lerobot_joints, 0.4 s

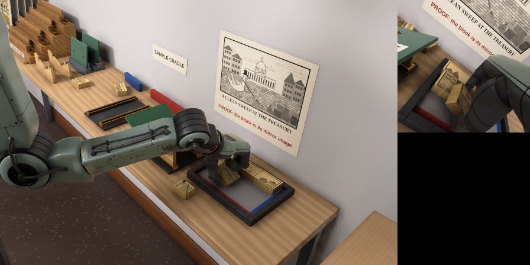R joints 64 1 107 26 -71 -36, 386 -398 37, 12 -6 -99, 87 -48 13, 33, tips 19 21 148, 19 92 150, 8 53 87, -13 48 78. Torso joints 612. Base. Camera -346 -540 646, 80 25 -55, 32 -95 5
{"j1.pos": 64.5, "j2.pos": 0.7, "j3.pos": 107.1, "j4.pos": 25.7, "j5.pos": -71.0, "j6.pos": -35.9, "grip.pos": 28, "thumb_x.pos": 19.1, "thumb_y.pos": 20.8, "thumb_z.pos": 148.3, "index_x.pos": 19.1, "index_y.pos": 91.9, "index_z.pos": 150.0, "middle_x.pos": 7.7, "middle_y.pos": 52.9, "middle_z.pos": 86.9, "ring_x.pos": -13.4, "ring_y.pos": 48.3, "ring_z.pos": 78.1, "t1.pos": 611.8, "forward.pos": 0.0, "left.pos": 0.0, "turn_left.pos": 0.0}

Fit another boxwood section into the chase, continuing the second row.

{"j1.pos": 65.7, "j2.pos": -1.8, "j3.pos": 106.3, "j4.pos": 33.0, "j5.pos": -61.5, "j6.pos": -41.0, "grip.pos": 28, "thumb_x.pos": 19.2, "thumb_y.pos": 20.6, "thumb_z.pos": 148.3, "index_x.pos": 19.1, "index_y.pos": 91.8, "index_z.pos": 149.9, "middle_x.pos": 7.4, "middle_y.pos": 52.6, "middle_z.pos": 88.7, "ring_x.pos": -13.4, "ring_y.pos": 48.5, "ring_z.pos": 79.7, "t1.pos": 611.8, "forward.pos": 0.0, "left.pos": 0.0, "turn_left.pos": 0.0}
